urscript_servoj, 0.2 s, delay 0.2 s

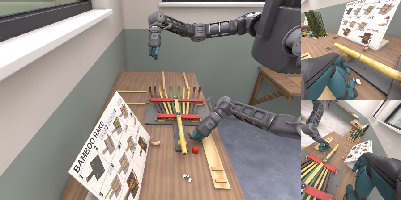R joints 73 20 -53 67 89 -84 -44, 622 -50 301, 0 0 -100, 9 100 0, 25, tips 16 19 106, 16 75 108, 6 43 74, -10 40 66. L joints 22 58 -70 122 -7 -79 145, 432 246 3, 43 -27 -86, -52 -86 1, 11, tips 17 -29 106, 18 -66 108, 6 -43 75, -10 -40 66. Torso joints 397. Base. Camera 621 937 650, 3 -84 -54, -100 -4 0
servoj([1.2743, 0.3472, -0.9243, 1.1777, 1.5459, -1.4748, -0.7731]) # right
rq_move(190) # right
set_thumb([0.016, 0.019, 0.106]) # right
set_index([0.016, 0.075, 0.108]) # right
set_middle([0.006, 0.043, 0.074]) # right
set_ring([-0.010, 0.040, 0.066]) # right
servoj([0.3816, 1.0123, -1.2247, 2.1264, -0.1246, -1.3771, 2.5345]) # left
rq_move(226) # left
set_thumb([0.017, -0.029, 0.106]) # left
set_index([0.018, -0.066, 0.108]) # left
set_middle([0.006, -0.043, 0.075]) # left
set_ring([-0.010, -0.040, 0.066]) # left
set_torso([0.397])
set_base([0.000, 0.000, 0.0000])

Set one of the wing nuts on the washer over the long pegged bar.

rq_move(189) # right
set_middle([0.006, 0.043, 0.075]) # right
servoj([0.3804, 0.9710, -1.2278, 2.0692, -0.1382, -1.3586, 2.5327]) # left
rq_move(224) # left
set_thumb([0.017, -0.028, 0.106]) # left
set_ring([-0.009, -0.040, 0.066]) # left
